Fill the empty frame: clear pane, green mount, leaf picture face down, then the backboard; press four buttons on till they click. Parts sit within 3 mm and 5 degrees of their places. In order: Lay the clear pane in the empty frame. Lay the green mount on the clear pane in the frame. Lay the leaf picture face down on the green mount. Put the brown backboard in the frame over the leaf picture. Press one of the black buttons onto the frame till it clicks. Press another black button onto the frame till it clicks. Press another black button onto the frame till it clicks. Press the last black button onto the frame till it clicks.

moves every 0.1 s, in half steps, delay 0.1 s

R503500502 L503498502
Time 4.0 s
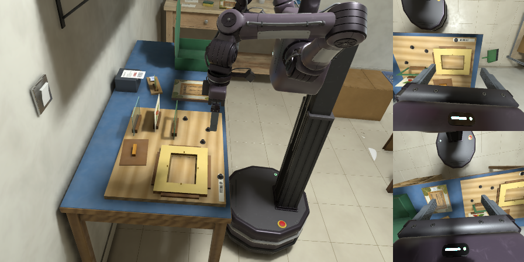C539 R547635555500600500490500400110e580554626 L522644445500600500490500401110e598565443

B501503504
B505512515
B509524531
B512535545
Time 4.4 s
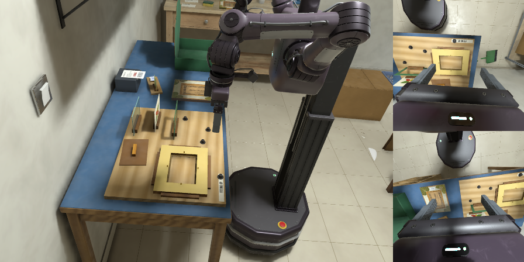C539 R543635545500600499497499400110e574554619 L526643434500600499496499400110e600565437

B515544555
R501498488 B517550562
B518552566
B517551566
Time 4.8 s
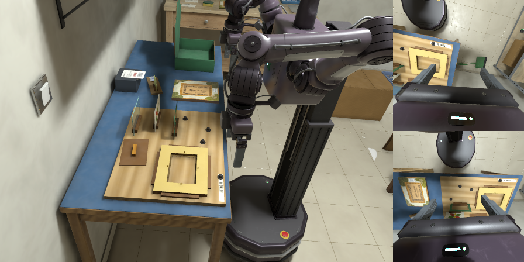C539 R536635505501600500516500401110e554554588 L541644393500600501516500401110e613565414

B516548562
B514543555
B511534544
B508523530
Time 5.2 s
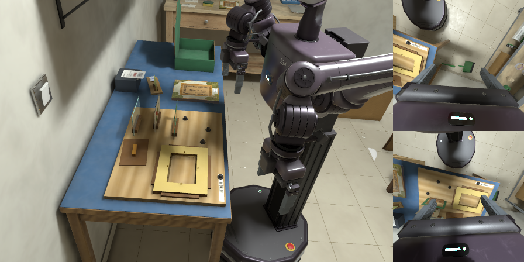C539 R537635478500600501530500405110e540554558 L558644367500600501530501405110e628565396

B504511515
hold
hold
hold
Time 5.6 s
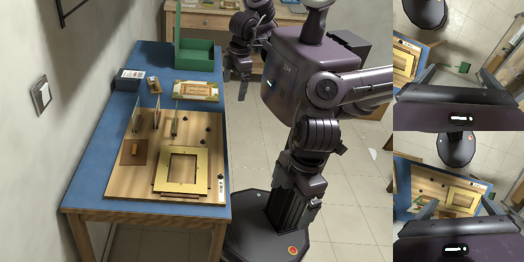C539 R538635475500600500532500405110e539554554 L561643365500600500532500405110e631565394

hold
hold
hold
hold
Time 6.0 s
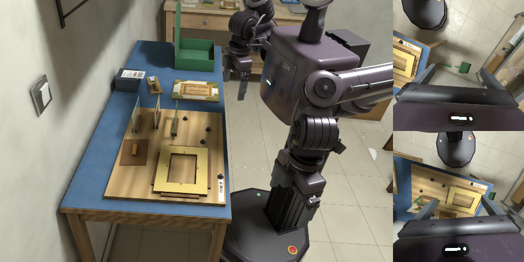C539 R538635473500600500532500405110e539554552 L561644363500600501532501405110e631565393

hold
hold
R499500504500500500460
R494504505500506500460
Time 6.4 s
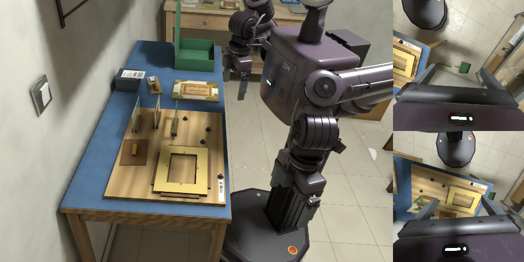C539 R537635474500600500532500405110e539554553 L561644364500600500532500405110e631565394

R484508511500512500460
R469516524500522500460
R456524535500530500460
R447528537500534500460
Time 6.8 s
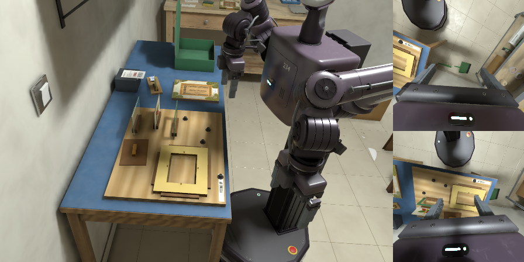C539 R531639478501600500517500401070e536556556 L561644364500600500532500405110e631565393

R445528536499536502460
R448528536499538502460
R448528536500538500468
R447528537500536500500
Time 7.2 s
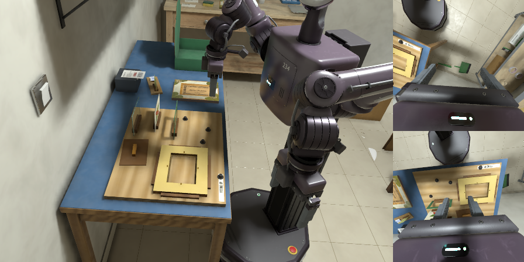C539 R519645485501600500488500401032e531560561 L561644364500600500532500405110e631565394

R445528539499536502500
R445528539500538503500
R445528539502538501500
R445526536500536500500
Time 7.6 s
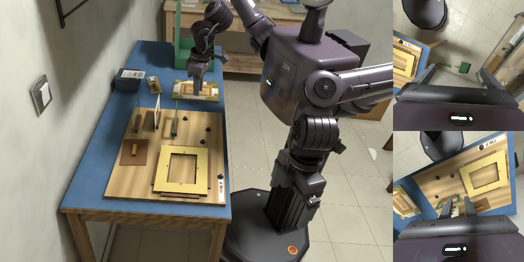C539 R506652493500600500461500408028e526565565 L561644364500600500532500405110e631565394

R445528536500536500500
R447528537499536502500
R447528537499536502500e487516510
R447526537499538502500
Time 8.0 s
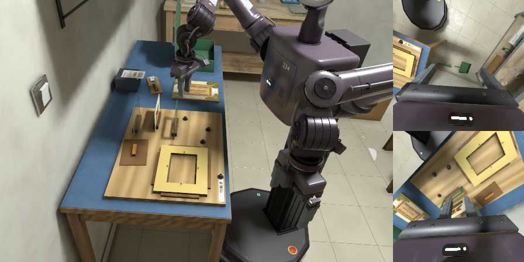C539 R494658501500600500437500422028e523569569 L561644364500600500532500405110e631565393

R447528537502538501500
R445528536502536501500
R445528536500536500500
R447528537499536502500
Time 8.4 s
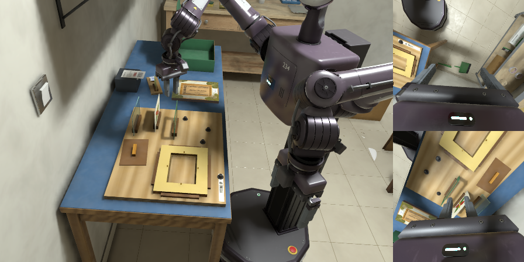C539 R480666510501600500415501447028e520574570 L561644364500600500532500405110e631565393

R447528537499536502500
R447528537499538502500e478534503
R446528535500538500500e476538502
R446528535500536500500e478532496
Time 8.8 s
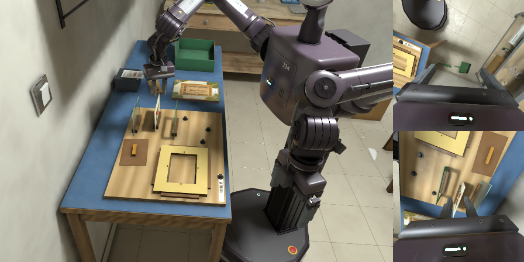C539 R469671516500600500405500470028e515581572 L561644364500600500532500405110e631565394

R445528536502536501500
R448526536500536503500
R453524532499532502500
R465518526499524502500
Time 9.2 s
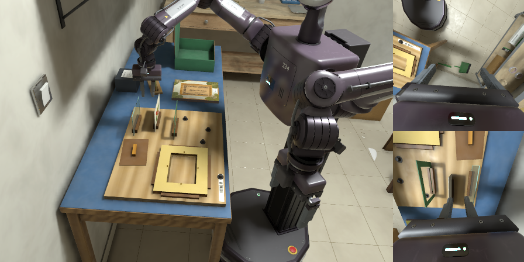C539 R457678523500600500400500496028e512586571 L561644364500600500532500405110e631565394

R480512517500516500500
R491504508
hold
hold
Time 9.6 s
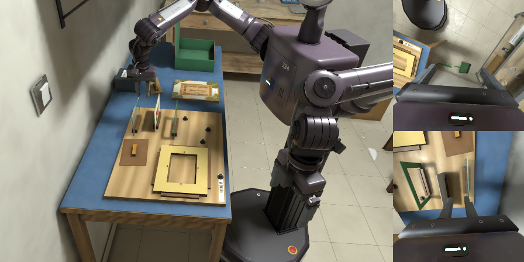C539 R454679526500600500400500503028e511588570 L561644364500600500532500405110e631565394

hold
hold
hold
R503498502
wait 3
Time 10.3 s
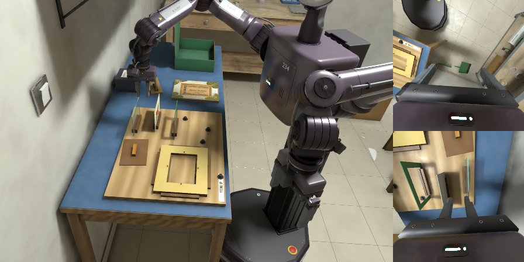C539 R454679526500600500400500503028e511587570 L561644364500600500532500405110e631565394

R494506501
R484516501e487520488
R470530500e478534479
R463540502500502500500e474540471
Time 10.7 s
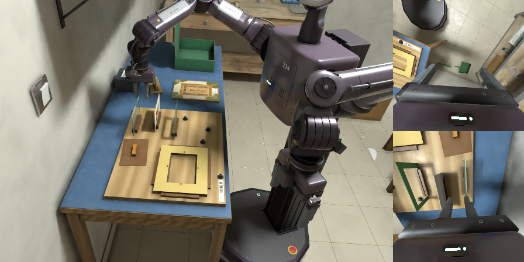C539 R450683526500600500400500503028e508591568 L561644364500600500532500405110e631565394

R474544501e480540480
R492540501e486534492
R500528503e492524497
R503516502
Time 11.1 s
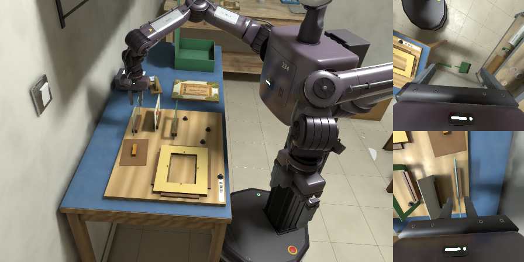C539 R447692526500600500400500504028e505598566 L561644364500600500532500405110e631565394

R502506501
R502502501
hold
R502500501500500500472
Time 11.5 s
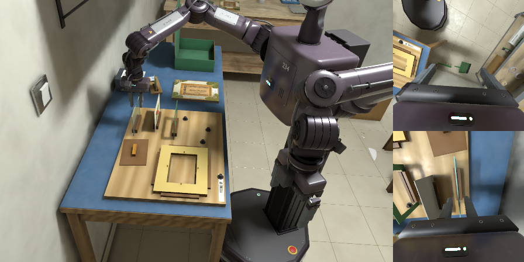C539 R446693525500600500400500504028e505599566 L561644364500600500532500405110e631565394

hold
R503498502
hold
hold
hold
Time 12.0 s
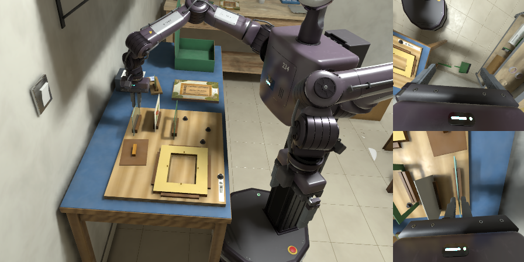C539 R447693525500600500400500504002e505599566 L561644364500600500532500405110e631565394

hold
hold
R502482501
R503462500499500502500
R504440485499500504500
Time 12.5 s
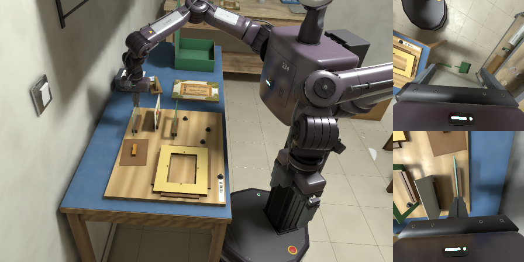C539 R446689525500600500400500504001e506597567 L561644364500600500532500405110e631565394

R508430466500500507500
R512454434502500511500
R515488404502500517500
R518506393501500518500
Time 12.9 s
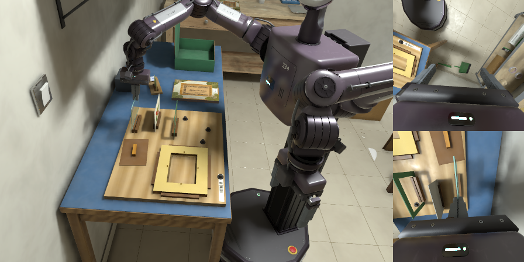C539 R448679514493600500400493504001e506592562 L561644364500600500532500405110e631565394

R522506394500500520500
R536506402500500520500
R552506411500500520500
R569508425500500520500
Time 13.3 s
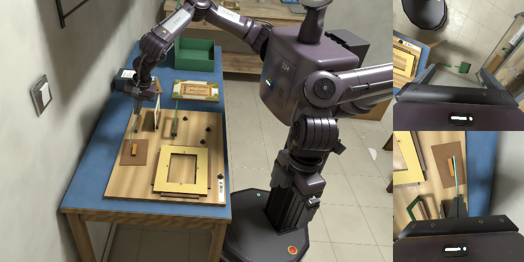C539 R456681489476597501403476503001e505592551 L561644364500600500532500405110e631565394

R581510436500500520500e503490457
R586510442500500520500
R587508445500500517500
R588510446500500517500
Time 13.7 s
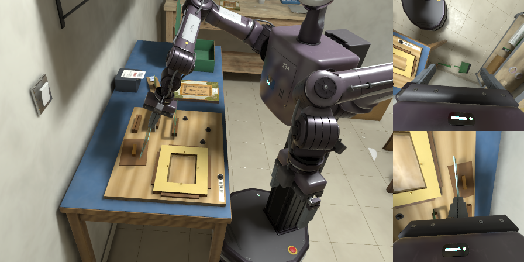C539 R472683476463593502407463503001e506590541 L561644364500600500532500405110e631565394

R590510447501500518500e525480411
R590508447501500518500e543466397
R582506451501500516500e549474399
R561506466500500510500e537490425
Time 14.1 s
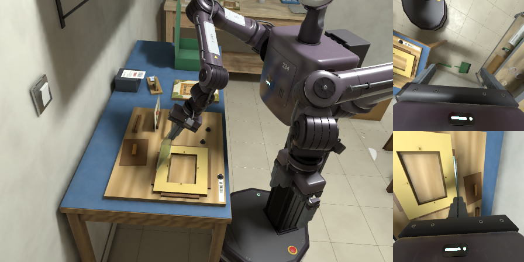C539 R491686464451587502413451503001e514585521 L561644364500600500532500405110e631565394

R540504480500500507500e527494450
R518502493e518496473
hold
hold
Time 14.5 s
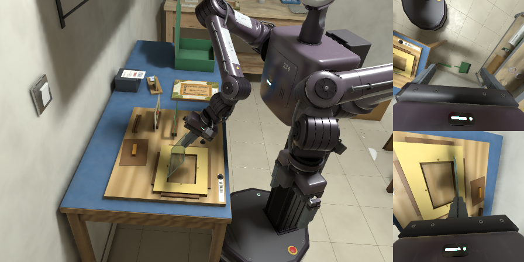C539 R499686460447585502415447503001e518584515 L561644364500600500532500405110e631565394

hold
R502510501
R502524501
R500528503
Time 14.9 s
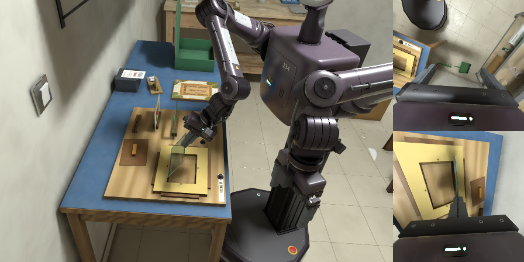C539 R499689460447585502415447503001e518585514 L561644364500600500532500405110e631565394

R499524502
R498520503
R498516503
R500510503
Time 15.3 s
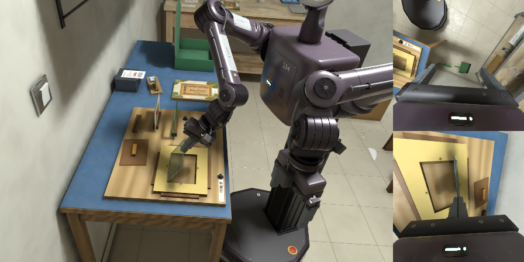C539 R498694460447585502415447503001e517588512 L561644364500600500532500405110e631565394

hold
R500500503
hold
R500500503501500498527
hold
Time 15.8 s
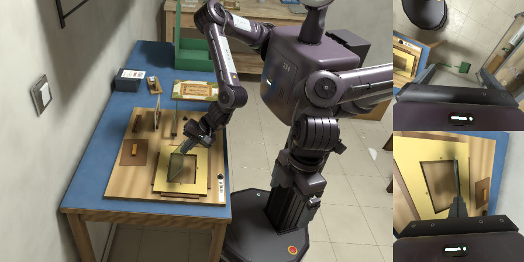C539 R498694460447585502415447503001e517589512 L561644364500600500532500405110e631565394

hold
hold
hold
hold
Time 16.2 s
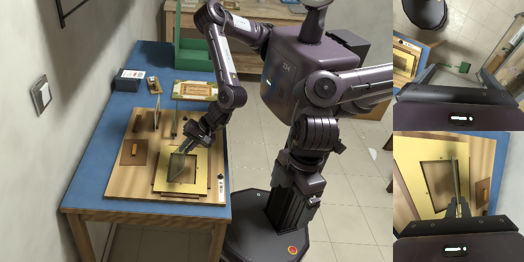C539 R498695460448585502415448503025e517589512 L561644364500600500532500405110e631565394

hold
hold
R503500502
R509508502
R516518502
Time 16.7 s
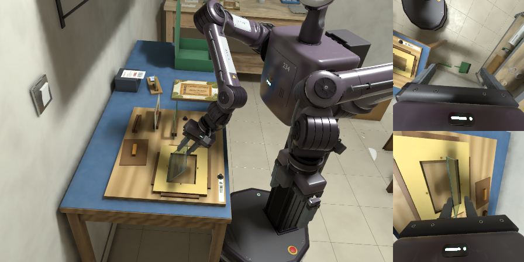C539 R498695460448585503415448502028e517589511 L561644364500600500532500405110e631565394

R526528502
R532536501
R529542502
R524540501
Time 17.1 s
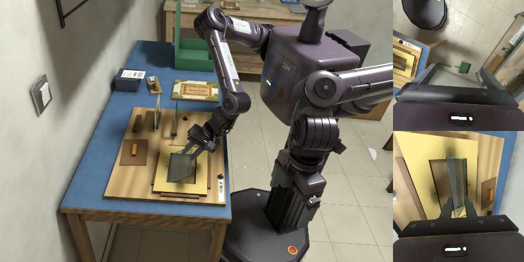C539 R504702459448585503415448502028e518594506 L561644364500600500532500405110e631565394

R522528501
R522514501
R520504503
R520500503
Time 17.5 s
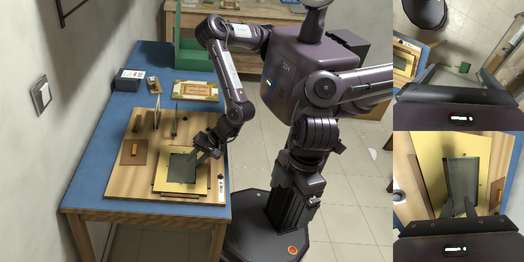C539 R509708459448585503415448502028e519598503 L561644364500600500532500405110e631565394

hold
hold
hold
hold
hold
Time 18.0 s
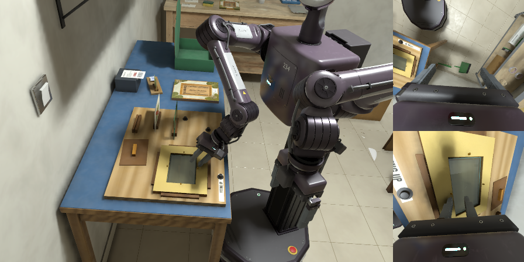C539 R510708459448585503415448502028e519598503 L561644364500600500532500405110e631565394

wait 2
R502484504
R501466508
R496452529499500494500
R488446556500502487500
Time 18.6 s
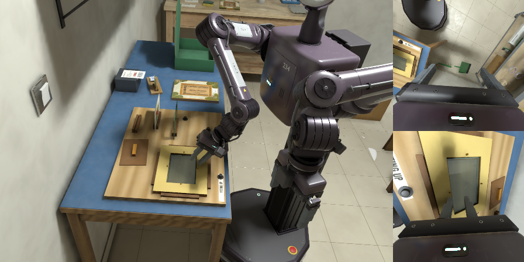C539 R510703460448585502415448502028e518593508 L561644364500600500532500405110e631565394

R481454581499502482500e464452608
R479464594498500476500
R480468600498500476500
R481470598498500476500
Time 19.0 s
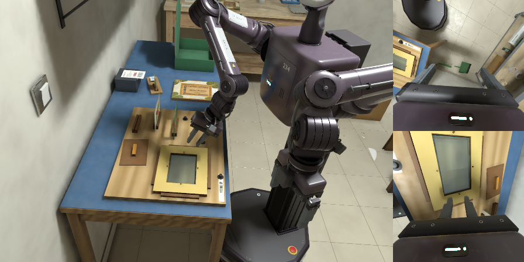C539 R506693478462592502408462503028e510584535 L561644364500600500532500405110e631565394

R481470598499500474500
R480470600501500476500
R480468600501500476500e525498629
R481468598499500474500e535502619
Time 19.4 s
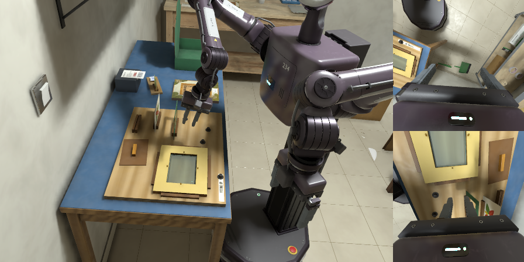C539 R501686502482598501402482503028e512583567 L561644364500600500532500405110e631565394

R482470597498500476500e539512607
R483472590498500479500e538514586
R488478566500500483500
R493486542502500491500
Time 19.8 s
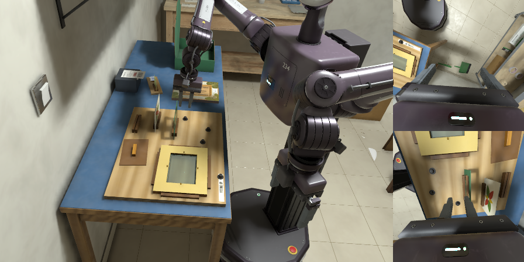C539 R497681519497600499400497503028e520585587 L561644364500600500532500405110e631565393

R497494520501502496500
hold
hold
hold
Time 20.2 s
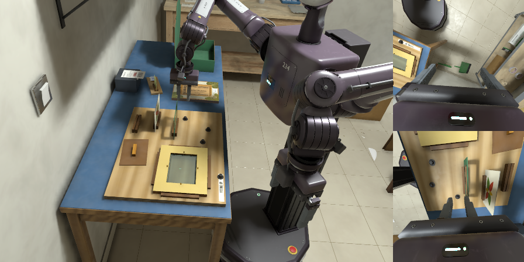C539 R496680523500600500400500504028e521586589 L561644364500600500532500405110e631565393

R493506502502500501500
R483516502
R469528502
R462538501500498500500e476522482
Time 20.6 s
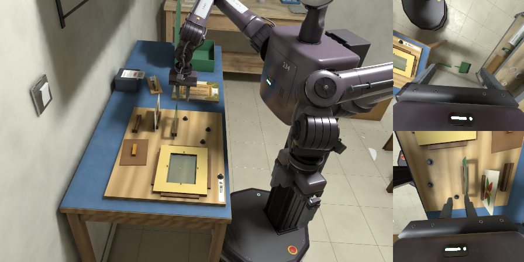C539 R492683523500600500400500504028e519587587 L561644364500600500532500405110e631565393

R474542501e477532488
R492540501e482528494
R500528503e488522499
R503516502e491516498
